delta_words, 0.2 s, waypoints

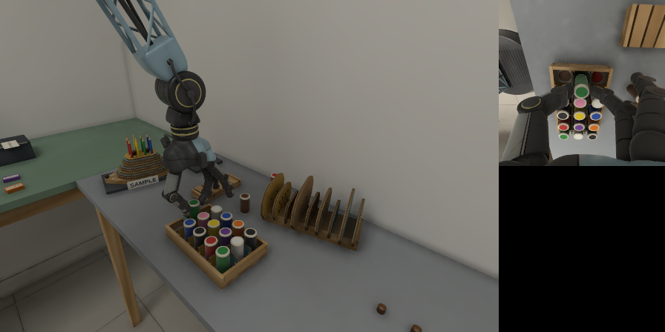R -134 385 553, 2 100 1, 70 -2 71, 24, tips 0 -25 176, 30 94 176, 0 22 178, -30 95 176. Base. Camera 477, 1 45 89, 100 -2 0

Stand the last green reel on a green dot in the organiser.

R down 16 tipaway 0 close 14t500508498i500500500m500489496r500501500 B500500500
